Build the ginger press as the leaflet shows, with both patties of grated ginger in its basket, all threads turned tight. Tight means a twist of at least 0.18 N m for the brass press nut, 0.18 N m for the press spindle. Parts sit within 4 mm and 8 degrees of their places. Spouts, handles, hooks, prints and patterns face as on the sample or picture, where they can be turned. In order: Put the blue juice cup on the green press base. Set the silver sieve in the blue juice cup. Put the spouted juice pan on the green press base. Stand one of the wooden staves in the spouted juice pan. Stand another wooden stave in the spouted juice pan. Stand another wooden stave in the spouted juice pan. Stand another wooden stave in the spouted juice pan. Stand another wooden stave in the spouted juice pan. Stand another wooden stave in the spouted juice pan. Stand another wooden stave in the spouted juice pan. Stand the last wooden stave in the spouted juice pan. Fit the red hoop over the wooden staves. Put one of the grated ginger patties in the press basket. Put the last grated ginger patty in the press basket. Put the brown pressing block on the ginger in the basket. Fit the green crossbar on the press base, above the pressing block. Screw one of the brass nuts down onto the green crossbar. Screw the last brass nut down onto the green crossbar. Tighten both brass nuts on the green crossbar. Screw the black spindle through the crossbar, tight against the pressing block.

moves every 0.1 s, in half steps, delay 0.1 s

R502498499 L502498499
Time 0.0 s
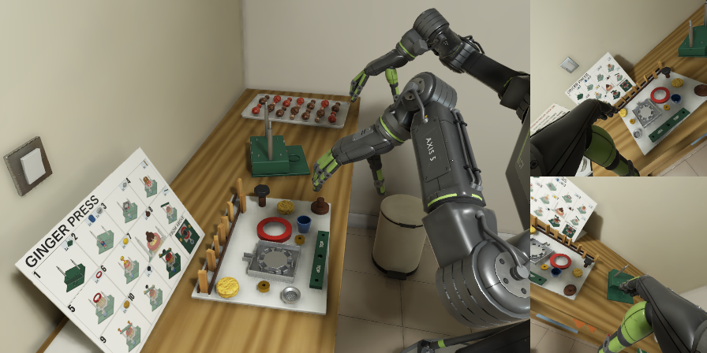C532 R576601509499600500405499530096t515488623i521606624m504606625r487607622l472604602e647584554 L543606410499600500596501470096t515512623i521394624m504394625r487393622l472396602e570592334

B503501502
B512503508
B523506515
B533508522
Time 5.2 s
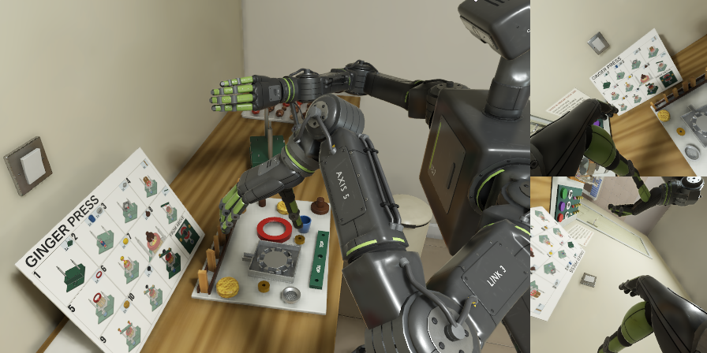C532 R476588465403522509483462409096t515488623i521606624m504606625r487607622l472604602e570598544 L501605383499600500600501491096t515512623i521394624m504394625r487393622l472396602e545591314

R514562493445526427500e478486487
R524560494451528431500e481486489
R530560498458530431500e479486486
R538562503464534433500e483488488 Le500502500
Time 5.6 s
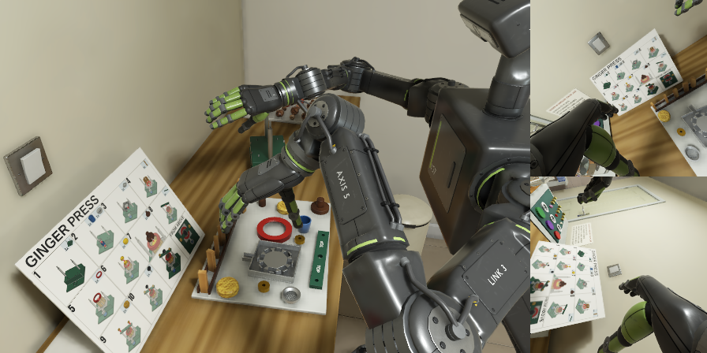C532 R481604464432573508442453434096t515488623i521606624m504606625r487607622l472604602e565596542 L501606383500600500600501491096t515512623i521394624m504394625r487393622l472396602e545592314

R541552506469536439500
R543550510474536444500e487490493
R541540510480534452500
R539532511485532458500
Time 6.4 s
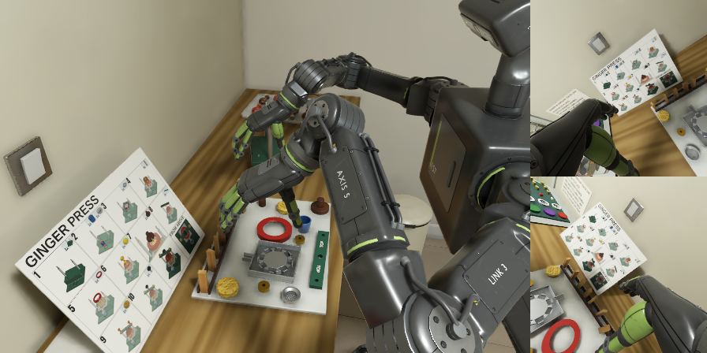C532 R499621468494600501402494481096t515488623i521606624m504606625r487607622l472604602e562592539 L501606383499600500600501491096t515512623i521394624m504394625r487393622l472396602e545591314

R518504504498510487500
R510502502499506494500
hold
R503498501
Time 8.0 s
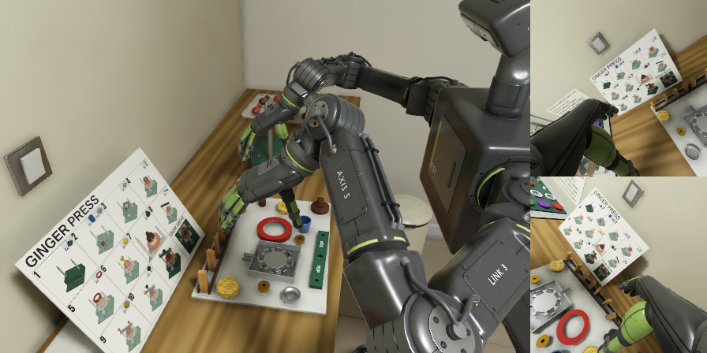C532 R502622468500600500401500486096t515488623i521606624m504606625r487605622l472604602e561592538 L501606383499600500600501491096t515512623i521394624m504394625r487393622l472396602e545591314

Rm502500500r502437471l505448499
Ri502500500m502500500r502445450l507437472
Rr502471450l505456452
Rr501494471l502485459
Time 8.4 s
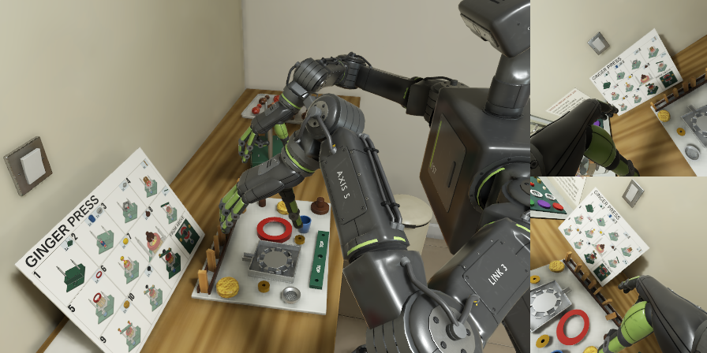C532 R502622468500600500401500487096t515488623i524605624m506606625r490540577l479539580e561592538 L501606383499600500600501491096t515512623i521394624m504394625r487393622l472396602e545591314

Rl500500480
Rr501501497
R505502502t500511501i500485501m500488500l501500498
R509508504500504500500t500512501r500500499
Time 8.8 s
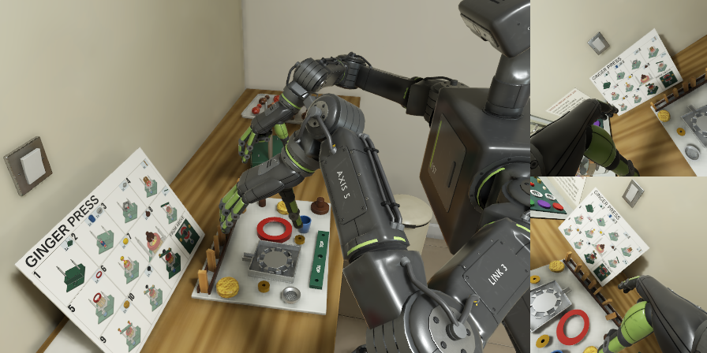C532 R502622468500600500401500486096t515490624i524602625m506604625r490540567l478539560e562592539 L501606383499600500600501491096t515512623i521394624m504394625r487393622l472396602e545591314

R517520507500512500500t500513501i500487500m500488500
R527532509500520500500t500512500i500490500m500488500
R538548505500530500500t500513500i500495500m500488500
R547564501502540499500t500506500i500495500m500489500e492518493
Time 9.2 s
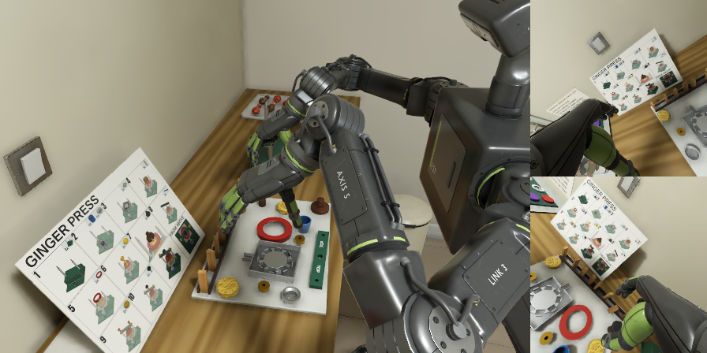C532 R508630470500600500400500502065t515507624i524585626m506587625r490540566l479539560e563595540 L501606383499600500600501491096t515512623i521394624m504394625r487393622l472396602e545591314

R555578493502548499500t500504500i500496500m500495500
R562588484500556500500t500503500i500498500
R562588480500556500500t501518498i499491499m500493498r500501498l500501498e457552455
R554582484500552500500t500505500i500497500m500497500r500500499l500500499e457530455
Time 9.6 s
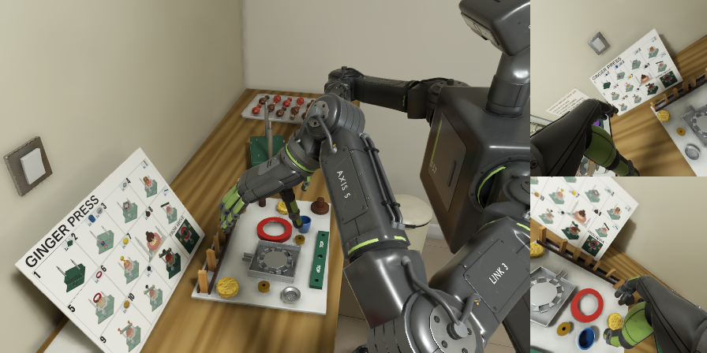C532 R520649467500600500408500540052t515514624i524581625m506581625r490540566l479539559e557603533 L501606383499600500600501492096t515512623i521394624m504394625r487393622l472396602e545591314

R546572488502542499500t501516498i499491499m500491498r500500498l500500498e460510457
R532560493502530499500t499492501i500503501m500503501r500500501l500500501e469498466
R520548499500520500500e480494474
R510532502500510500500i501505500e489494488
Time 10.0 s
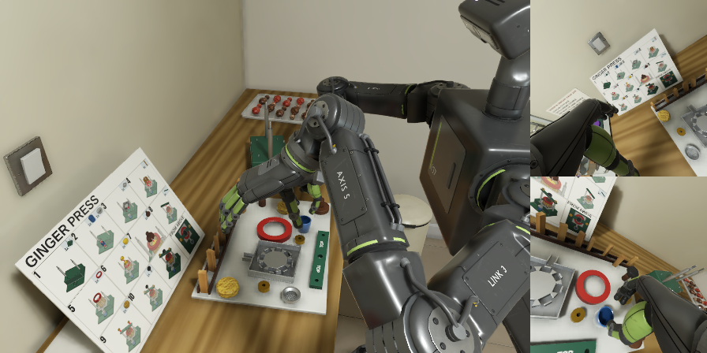C532 R527663466500600500421500561047t515517624i523579626m506579625r490540565l478539559e550604525 L501606383499600500600501491096t515512623i521394624m504394625r487393622l472396602e545591314

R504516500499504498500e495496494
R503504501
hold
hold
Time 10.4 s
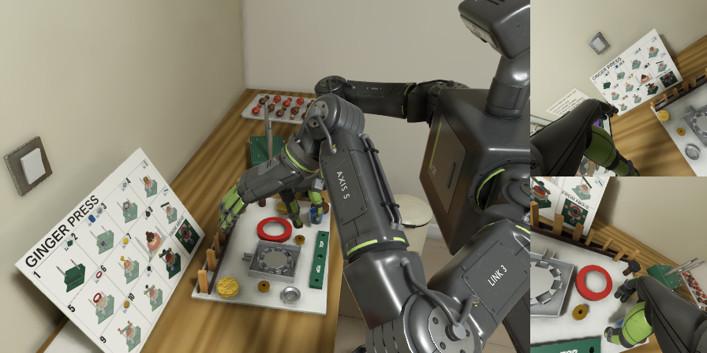C532 R527665466501600500422500562053t515513625i524581625m506581625r490540566l478539559e549604525 L501606383499600500600501491096t515512623i521394624m504394625r487393622l472396602e545591314

R507496505500504500500
R514492511501510502500e498490501
R524492521499520503500e499478503
R532494528499528503500e500476504
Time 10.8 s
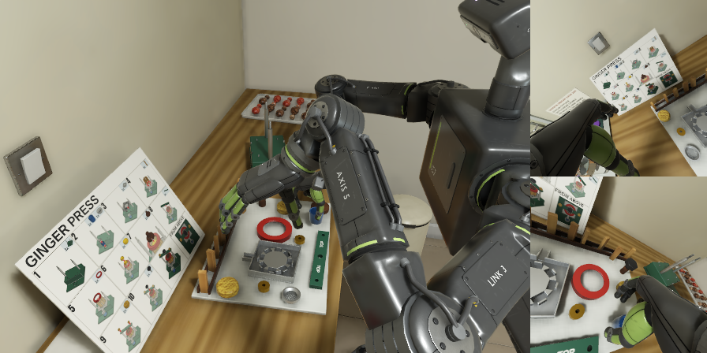C532 R530664468500600500427500569053t515513625i524581625m506581625r490540566l478539559e549602525 L501606383499600500600501491096t515512623i521394624m504394625r487393622l472396602e545592314

R532498533498534501500e502478504
R530502532500536500500e498476501
R520504526500528500500e500484500
R512504514500516500500
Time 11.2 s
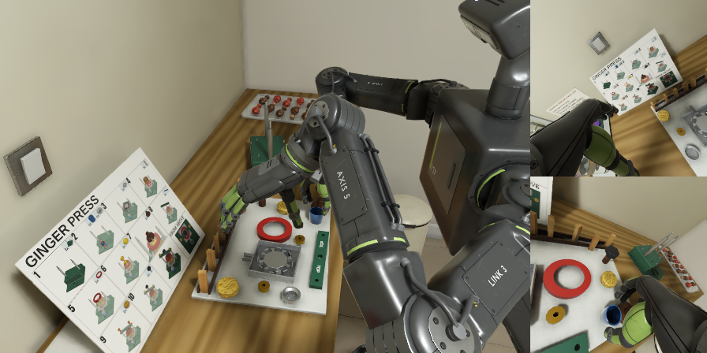C532 R535665474498600499445500584053t515513625i524581625m506581625r490540566l478539559e549597526 L501606383499600500600501491096t515512623i521394624m504394625r487393622l472396602e545591314

R506502508500508500500
hold
L503498501
hold
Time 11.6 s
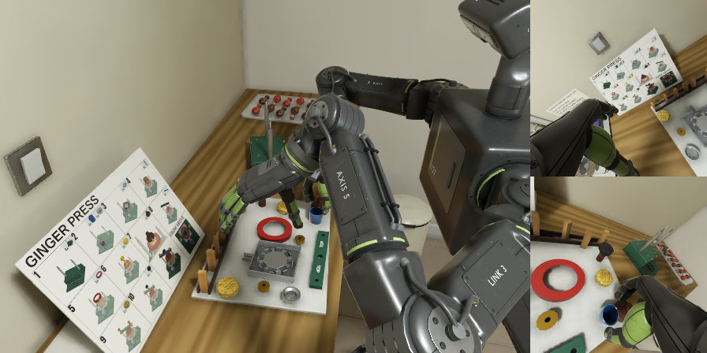C532 R536665475498600499449500586053t515513625i524581625m506581625r490540566l478539559e550598526 L501606383499600500600501491096t515512623i521394624m504394625r487393622l472396602e545591314

R502500499
R502506499
R502512499
R502520499
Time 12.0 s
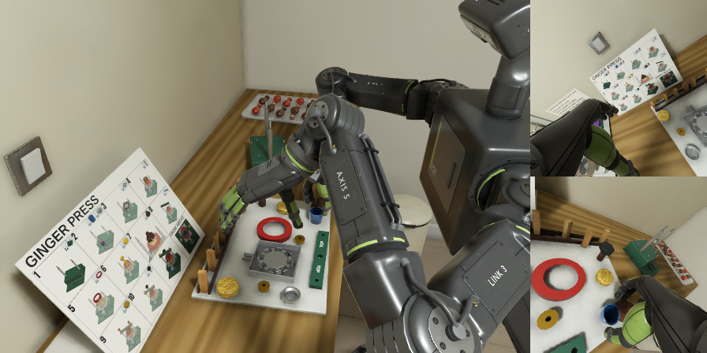C532 R536667475499600499448500586053t515513625i524581625m506581625r490540566l478539559e550599526 L501606383499600500600501491096t515512623i521394624m504394625r487393622l472396602e545591314

R502528499t500504500i500496500m500496500
R502526499t501507499i500498500m500498499
R502516499t500504500i500496500m500497500
R503506501t500505499i500499500
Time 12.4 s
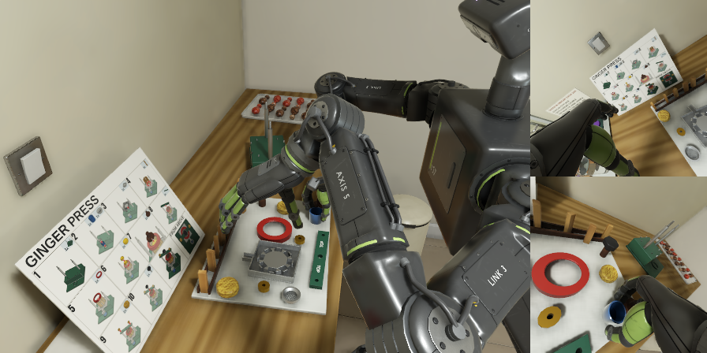C532 R536672475499600499449500586045t515518624i524578625m506578625r490540566l478539559e549602525 L501606383499600500600501491096t515512623i521394624m504394625r487393622l472396602e544591314

Rt500499500i500500501m500501500
Ri500499500m500499500
Rt500503500i500495500m500495500
Rm500495500
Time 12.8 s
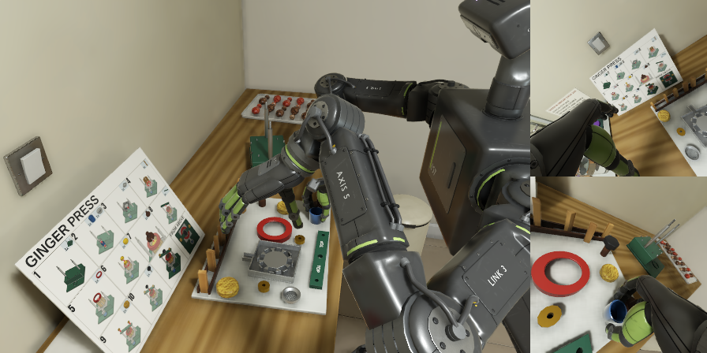C532 R536672475499600499448500586043t515518624i524576625m506576625r490540566l478539559e549602525 L501606383499600500600501491096t515512623i521394624m504394625r487393622l472396602e544591314

Ri500495500m500495500
Rt500503500i500495500m500495500
Rt500499500i500495500m501500500
Ri499500500m501500500
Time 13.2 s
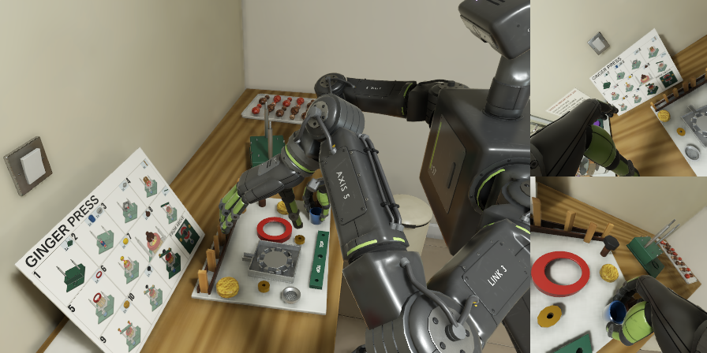C532 R536672475499600499448500586036t515520624i524571625m506572625r490540566l478539559e549602525 L501606383499600500600501491096t515512623i521394624m504394625r487393622l472396602e544591314

Rt500505499i499499499m500499499
Rt501511498i499498499m500496499r500500497l501500498
Rt501507499i500498499m500497499
Rt500506499i500497500m500496499r500500497l501500497
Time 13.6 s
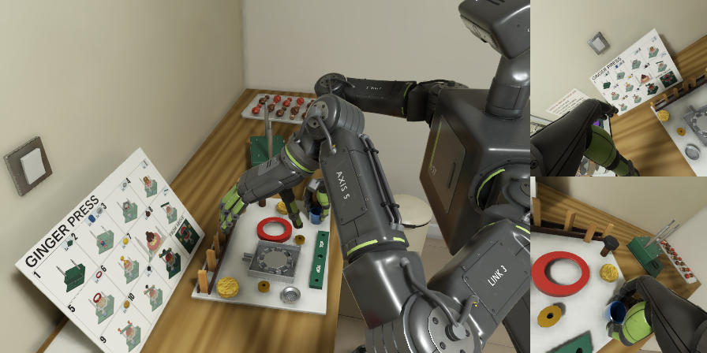C532 R536672475499600499448500586035t515522624i523571625m507572625r490540564l479539558e549602525 L501606383499600500600501491096t515512623i521394624m504394625r487393622l472396602e545591314

Rt500506499r500500497
Rt500507499i500496500l500500498
Rm500495499r500500497l500500498
Rt500508499i500496499r500500497l500500498
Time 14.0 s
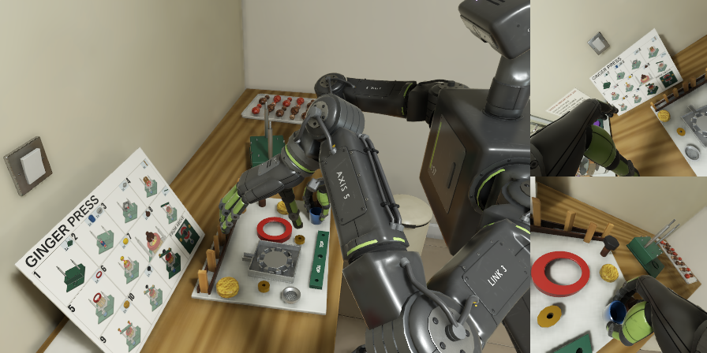C532 R536672475499600499448500586035t515522624i524571625m506572625r490540561l479540555e549602525 L501606383499600500600501491096t515512623i521394624m504394625r487393622l472396602e545591314

R503488501t500509499i499496499l501501498
R501476502500502500500i499496499r500501497l501501498
R495458507500504500500m500495499l500501498e504470512
R486444521500506500500t500510498e509442518
